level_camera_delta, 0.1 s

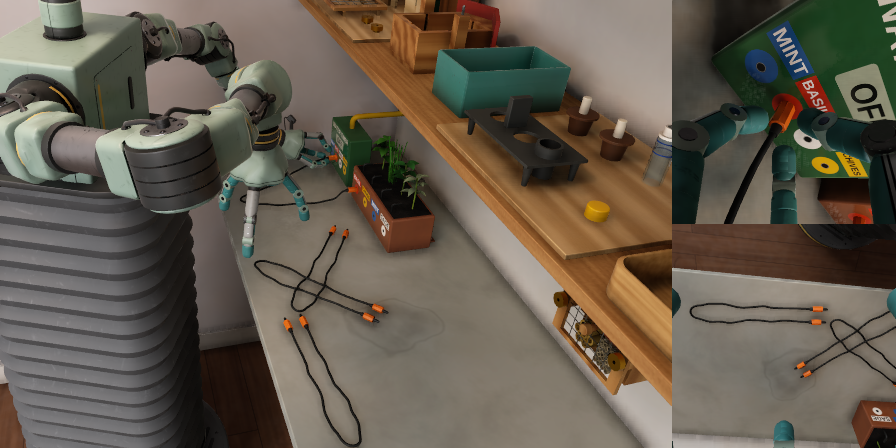R -88 615 911, 0 100 0, 12 0 99, 142, tips 0 -82 147, 71 41 147, -71 41 147. L 30 907 1724, 87 41 27, 39 -91 12, 25, tips 0 19 146, 18 -11 147, -18 -10 147. Base. Camera 1765, 4 56 83, 100 -7 0

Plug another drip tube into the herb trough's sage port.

R500500500500500500500 L485467482499500505498t500500500i499501500m500500500 B500500500
